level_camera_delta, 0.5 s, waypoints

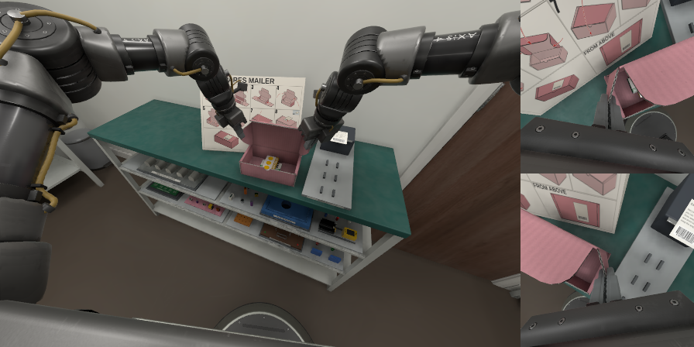R 161 346 471, -10 94 33, 93 -3 36, 2. L -71 348 538, 26 94 23, 60 3 -80, 2. Base. Head 6 46. Camera 484, 0 71 70, 100 0 0

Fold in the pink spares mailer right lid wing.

R482502496500544501498 L514501487499457498498 B500500500
